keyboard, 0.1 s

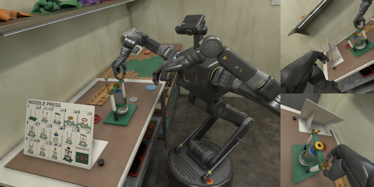R -176 488 1135, 1 100 0, -86 0 -50, 15, tips 9 26 124, 16 67 125, 7 44 70, -10 40 62, -21 39 56. L 73 351 701, -29 95 7, 93 30 -24, 66, tips 15 -6 124, 24 -87 125, 7 -88 125, -10 -41 66, -21 -39 60. Base. Camera 736, -5 48 88, 99 10 0

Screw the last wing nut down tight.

R> r1 w1 e4 x15 ring 0 1 -1 little 0 1 -1 L> x1
